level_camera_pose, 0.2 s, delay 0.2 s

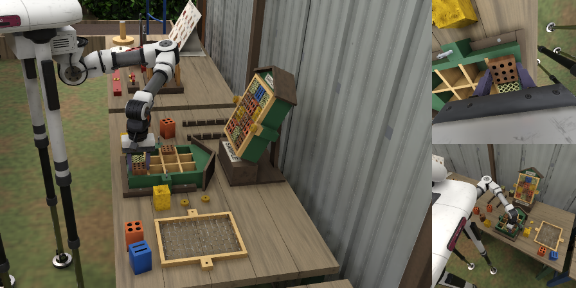R -223 880 1317, 0 100 1, -97 0 -22, 50. Base. Camera 1730, 3 51 86, 100 -6 0
R444720579500600501403500478050 B500500500

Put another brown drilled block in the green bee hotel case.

R444722579500600501403500478063
